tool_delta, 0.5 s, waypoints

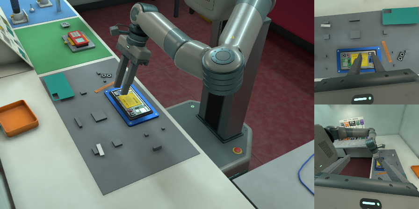R -165 412 1204, 64 37 -68, -77 27 -58, 128. L -96 704 944, -29 94 -20, -57 0 82, 37. Base. Camera 754, 2 63 77, 100 -4 0

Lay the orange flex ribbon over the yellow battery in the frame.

R499500499500500500500 L510591515508499480480 B500500500
